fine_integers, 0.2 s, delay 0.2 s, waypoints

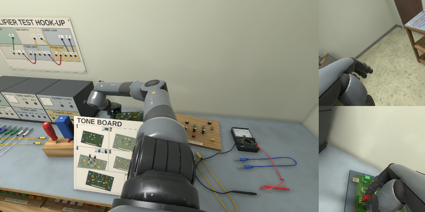R 421 -724 47, 1 -3 -100, -28 -96 3, 0, tips 16 37 123, 24 55 125, 6 45 63, -14 43 56. L 556 242 383, 0 0 -100, -100 0 0, 96, tips 17 13 122, 29 -106 123, 6 -107 125, -18 -107 121. Base. Head -83 35. Camera 61 -87 608, 10 -81 -58, -99 -12 0
42124,-72419,4674,30809,-4472,282,0,1580,3704,12330,2417,5483,12508,560,4495,6333,-1353,4251,5640,55644,24184,38344,22212,-22206,0,9600,1694,1270,12194,2906,-10600,12348,560,-10692,12459,-1799,-10702,12099,0,0,0,-14495,6188

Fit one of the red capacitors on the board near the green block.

42029,-72578,4027,30787,-5381,-273,0,1964,4938,11929,2318,4092,11911,560,4503,6335,-1336,4212,5634,55600,24243,38384,22214,-22208,2,9600,1694,1270,12194,2906,-10599,12348,560,-10692,12459,-1799,-10702,12099,-1,-3,-2,-14318,6181
